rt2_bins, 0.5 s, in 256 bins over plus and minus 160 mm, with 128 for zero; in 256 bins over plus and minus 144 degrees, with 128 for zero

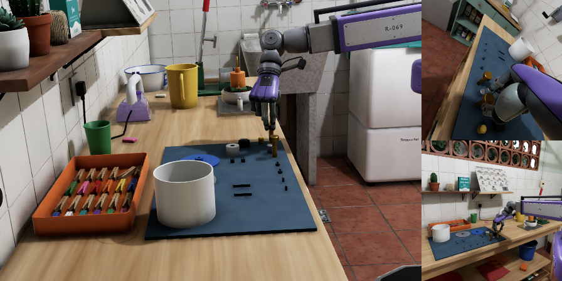R 532 -240 81, 0 0 -100, 75 66 0, 17, tips 15 30 122, 24 61 123, 6 62 123, -8 28 67, -16 30 58. Base. Camera 1371 894 513, -47 -82 -32, -86 51 -6

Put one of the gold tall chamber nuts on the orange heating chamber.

0 128 48 160 127 126 123 250 127 130 127 128 127 127 128 127 127 128 128 126 128 128 128 128 128 128
